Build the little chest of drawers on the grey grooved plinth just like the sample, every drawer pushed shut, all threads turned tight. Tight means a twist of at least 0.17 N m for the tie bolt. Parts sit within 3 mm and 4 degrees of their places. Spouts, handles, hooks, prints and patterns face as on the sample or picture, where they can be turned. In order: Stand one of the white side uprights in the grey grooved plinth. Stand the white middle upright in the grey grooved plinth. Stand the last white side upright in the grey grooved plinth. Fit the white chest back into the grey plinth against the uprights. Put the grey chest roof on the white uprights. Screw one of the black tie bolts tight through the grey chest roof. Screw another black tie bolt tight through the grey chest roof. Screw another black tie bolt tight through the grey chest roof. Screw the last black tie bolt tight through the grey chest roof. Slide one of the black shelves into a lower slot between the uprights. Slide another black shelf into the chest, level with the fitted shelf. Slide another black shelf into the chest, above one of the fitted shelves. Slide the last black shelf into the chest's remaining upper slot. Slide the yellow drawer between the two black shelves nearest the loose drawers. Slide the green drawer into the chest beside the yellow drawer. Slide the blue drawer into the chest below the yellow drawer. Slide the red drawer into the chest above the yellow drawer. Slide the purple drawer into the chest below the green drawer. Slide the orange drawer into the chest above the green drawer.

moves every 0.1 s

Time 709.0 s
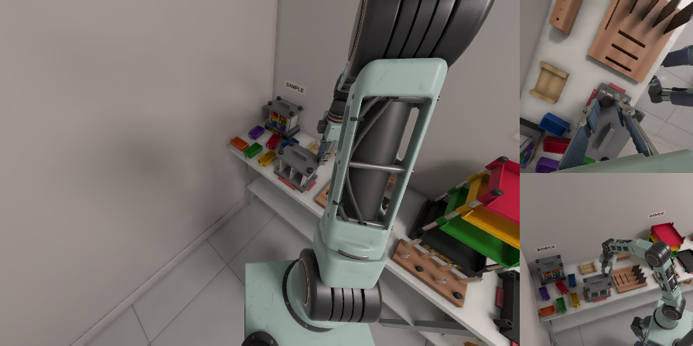C552 R562627374500600498509498400033e536509306

R500499500500441500500
R499500500500444501500
R501500500500466501500
R501500499500488500500
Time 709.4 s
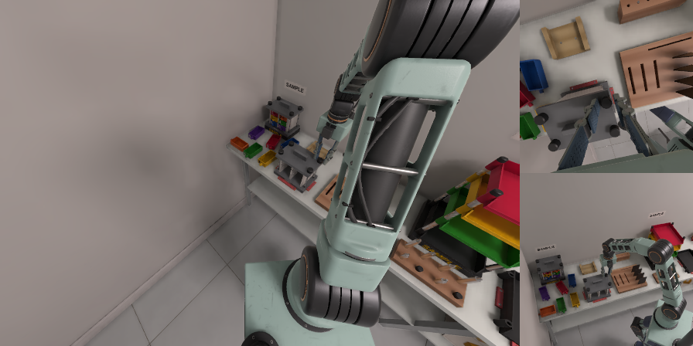C552 R562627374500600499574500433033e539508305

hold
hold
R500500500500500500467
hold
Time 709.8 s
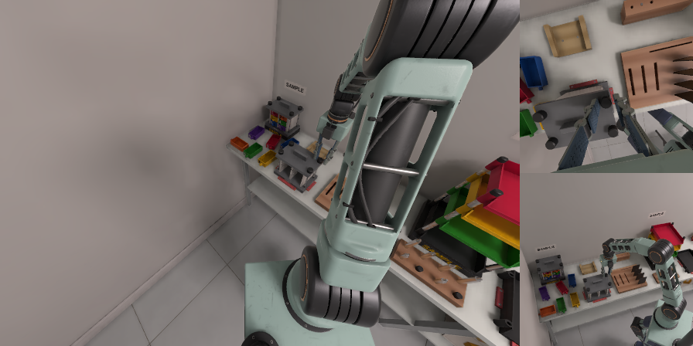C552 R562627374500600499575499434031e539508304

hold
hold
hold
hold
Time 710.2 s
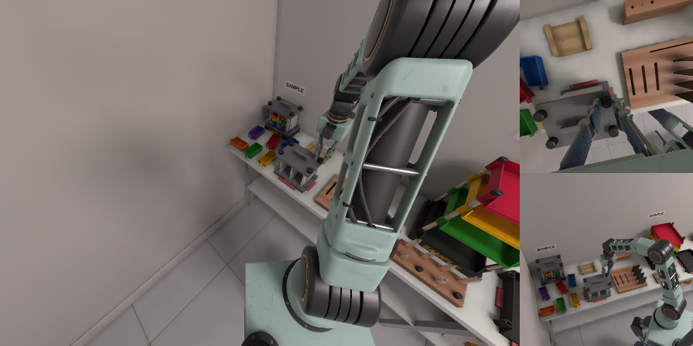C552 R562627374500600499575500434022e539508304

R500500500500503500500
R500500500500517500500
R500500500500533500500
R500500500500546500500
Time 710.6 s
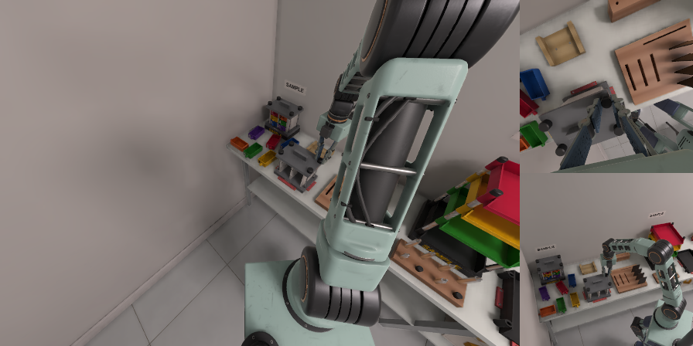C552 R562627374500600499557499418022e538508305

R500501500500554500500
R500501500500557499500e485502505
R499501501500558499500
R499501501500558499500
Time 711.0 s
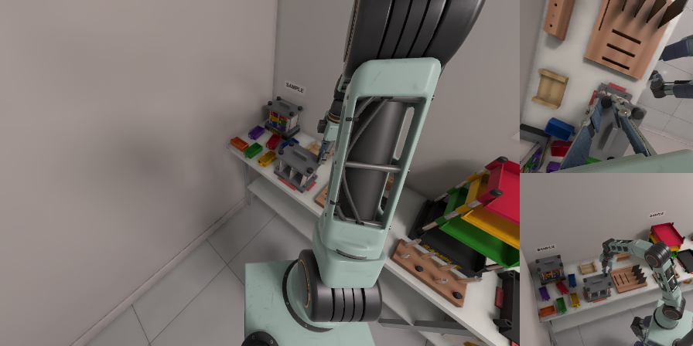C552 R562627374500600499477499403022e533509307

R499501501500558499500
R499501502501558499500
R500501502501558499500e485504505
R500501502501558499500
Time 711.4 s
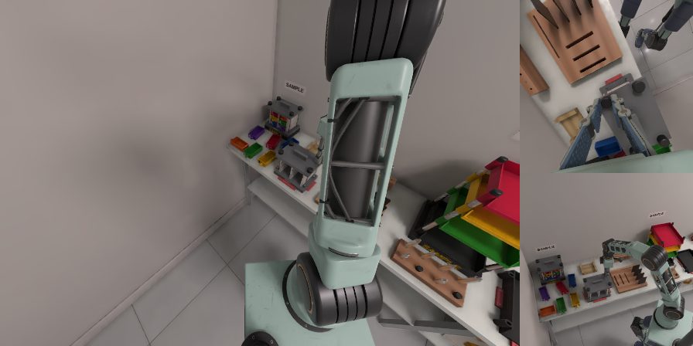C552 R562627374500600498411499454022e528510309

R500501502501558499500
R500501501501558499500
R500501501501558498500e481506506
R500502501500558498500
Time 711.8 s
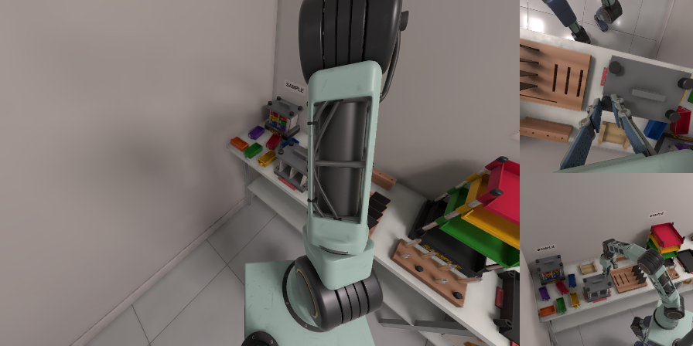C552 R561627374499600499408499538022e521512311

R500502502500557498500
R500502501500559499500
R500502501500559499500e479511509
R500502501500560499500
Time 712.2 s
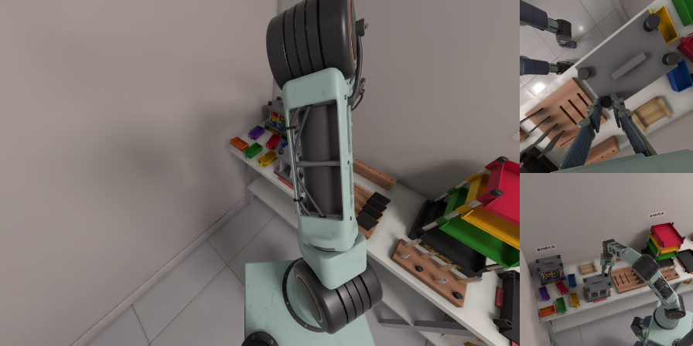C552 R562627374499600499467501594022e514516314

R500502501500556499500
R500502501501536499500
R500502501501515500500
hold
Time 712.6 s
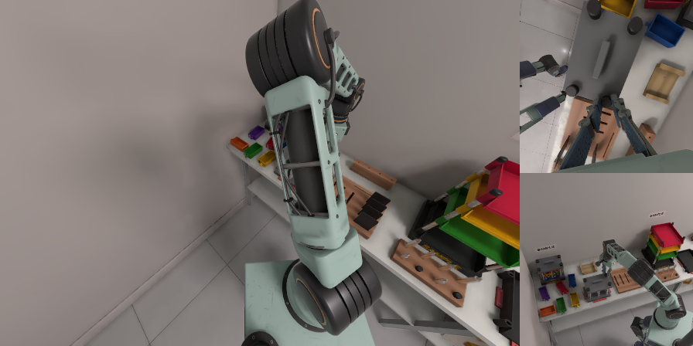C552 R562627374500600499518501598022e509519316

hold
R500502501500502500516
hold
hold
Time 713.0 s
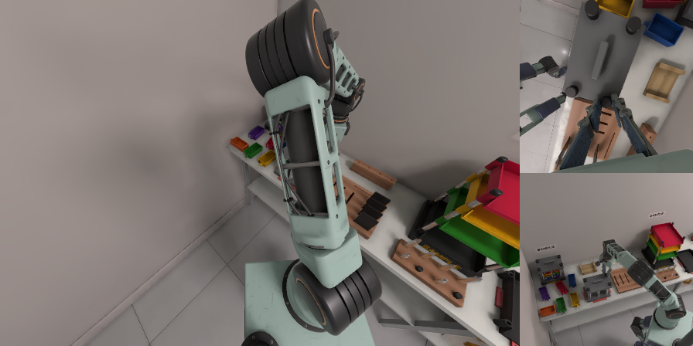C552 R562628374500600499519501598029e509519316

hold
hold
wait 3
R500500500500500500462
hold
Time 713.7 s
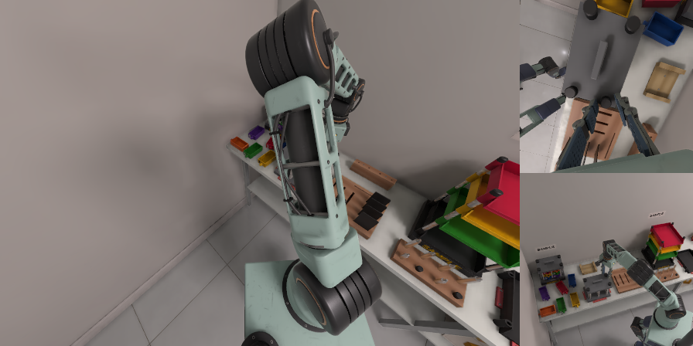C552 R562628374500600499520501598038e509519316

hold
hold
hold
hold
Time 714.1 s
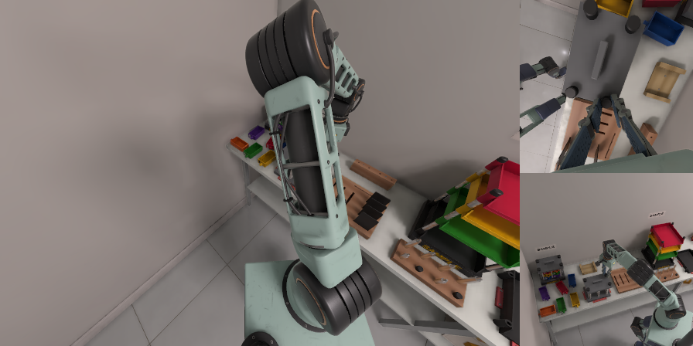C552 R562628374500600499520501598023e509519316

hold
hold
R500500500500507500500
R500500500500521500500e490507504
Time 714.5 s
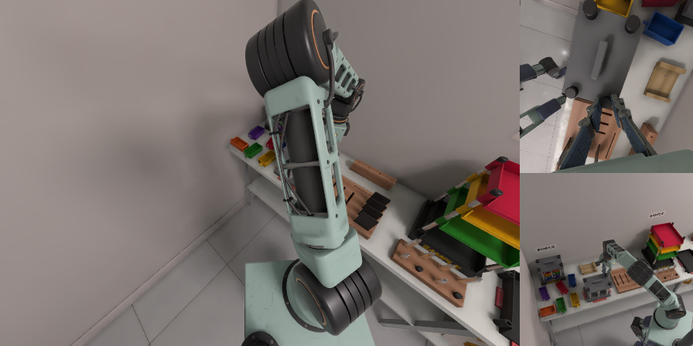C552 R562628374500600499522501597022e509519316

R500500501500536500500
R499500501500545499500
R499499501500549499500
R500499501501551499500
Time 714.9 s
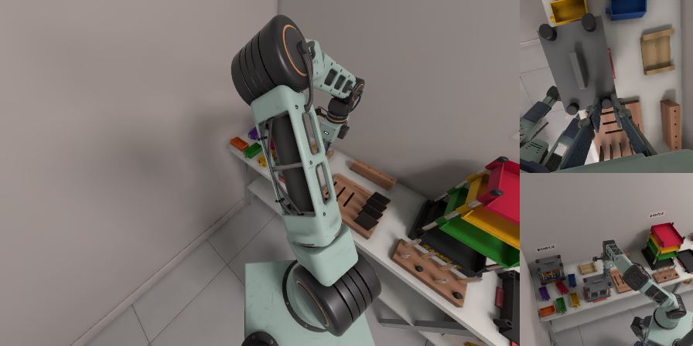C552 R561628374500600498573501569023e503524319

R500499500501551500500
R500499500500550500500e484518509
R500500500500540500500
R499500499500522499500
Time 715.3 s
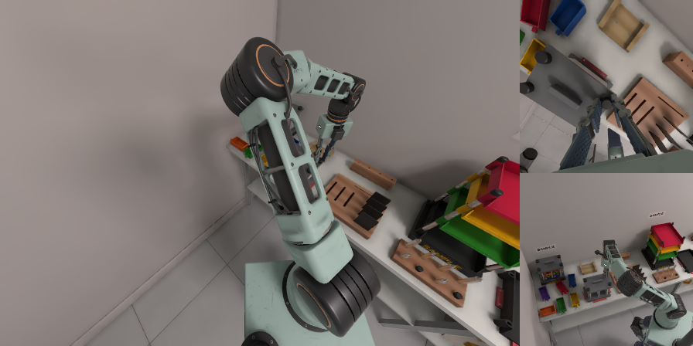C552 R562627374500600499600500509023e497530322

hold
hold
R499500499499500500516
hold
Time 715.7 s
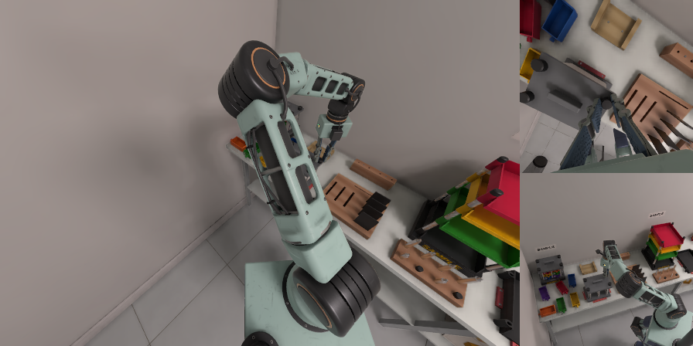C552 R562627374500600499600500503025e496531322

hold
hold
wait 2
R500500500500500500462
hold
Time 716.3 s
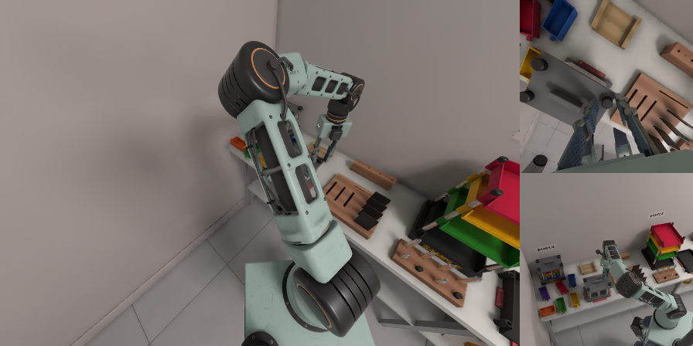C552 R562627374500600499600500503038e496531322

hold
hold
hold
hold
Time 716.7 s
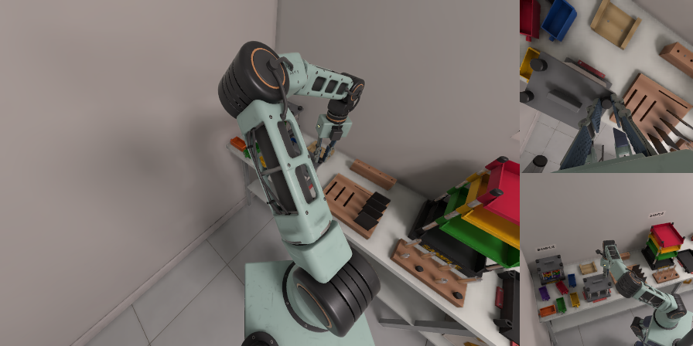C552 R562627374500600499600500503022e496531322

hold
hold
R499500500500507501500
R499500500500520500500
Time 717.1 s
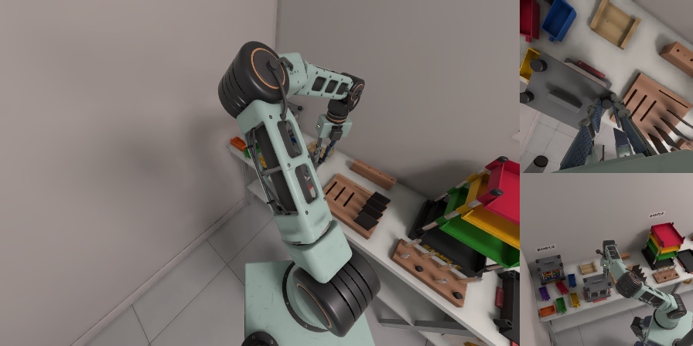C552 R562627374500600499600500500022e496531322

R499500499500532500500
R498500499500542500500
R498500498500537500500
R497500499500520500500
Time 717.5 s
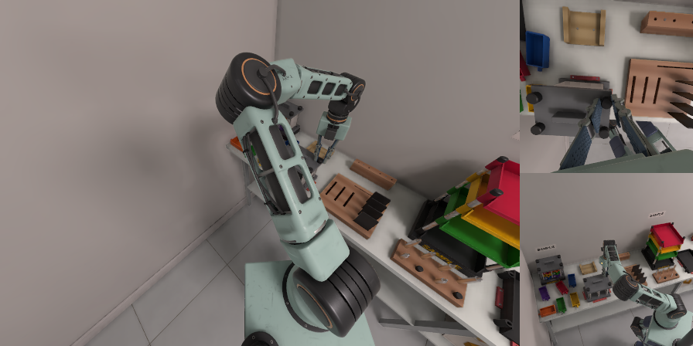C552 R562627374500600499588499453023e493535324

hold
hold
R498500500500502501516
hold
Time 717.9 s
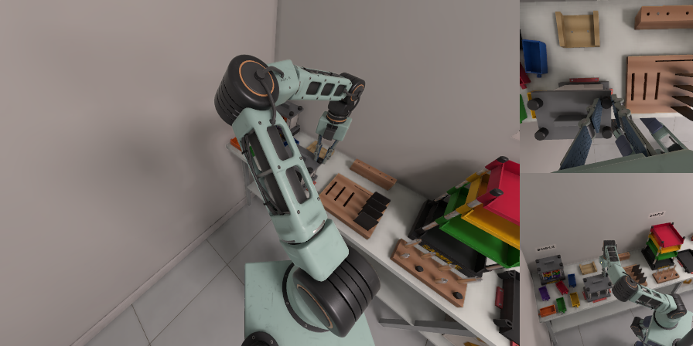C552 R562628374500600499586499449025e493536324

R498500500500501500500
hold
hold
R501500500
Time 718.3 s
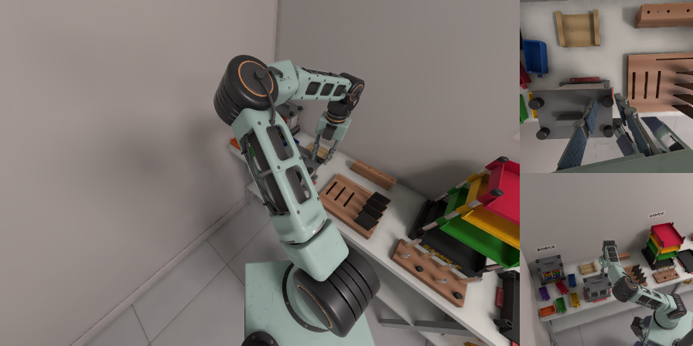C552 R561627374500600499585499448038e492536324

hold
hold
hold
R500491500e499500499
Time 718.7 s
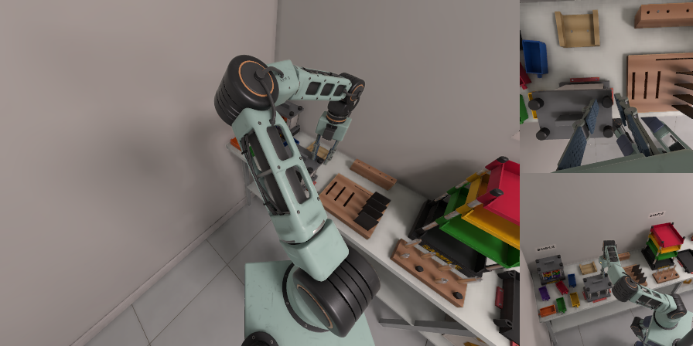C552 R562627374500600499585499448038e492536324

R500482500500499500500
R502474497500493500500
R504471493500485500500
R508481487500472500500
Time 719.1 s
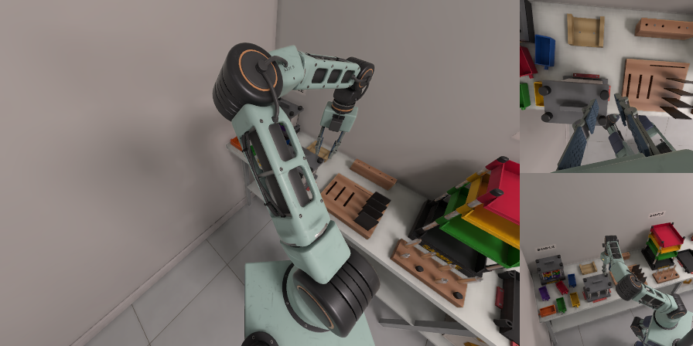C552 R563616372500600499593499462038e493531321

R510495483500461500500
R512503481499457500500
R511504481499457500500e514480486
R511503481500456500500e516480485
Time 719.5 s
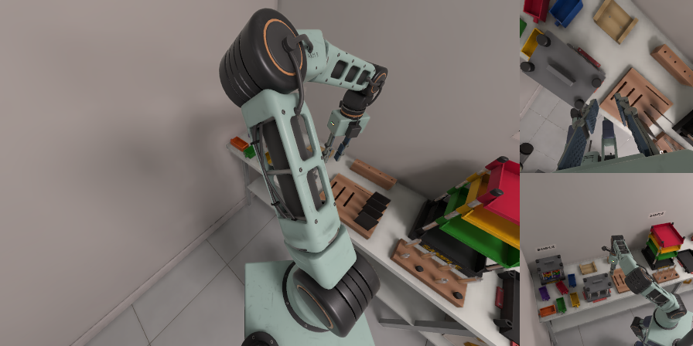C552 R567617364501600499597500525038e500521314

R512503480500456500500
R512503480500456500500
R511503481499456499500
R511503481499456499500
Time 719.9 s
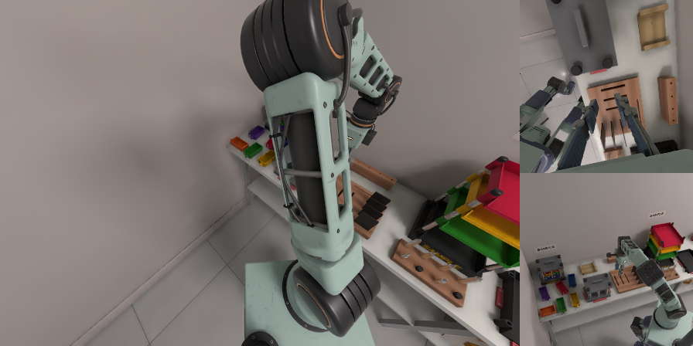C552 R572618355501600500561500580038e508512306

R512503481500456500500
R512502480500456500500
R511502480500456500500
R511503481499456500500
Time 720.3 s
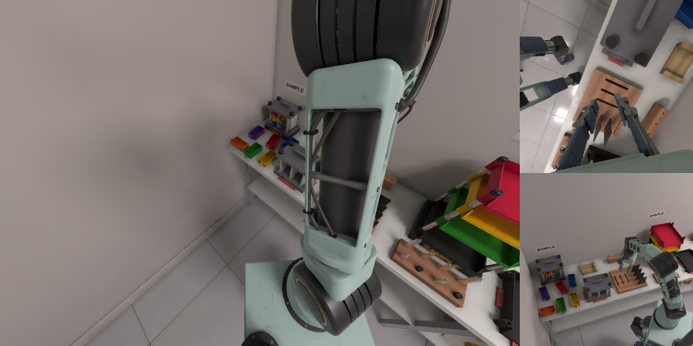C552 R577619347500600501499499600038e520505297

R512503481499456499500e518492485
R511503481500457499500e516492484
R510503481500456500500
R512503480497456500500
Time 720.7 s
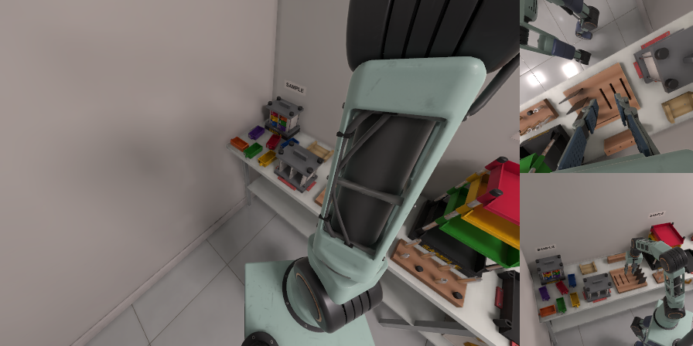C552 R582621339500600501438499578038e527501290

R512503480494456500500
R511503480490457500500
R511503481486459500500
R511503481483460499500
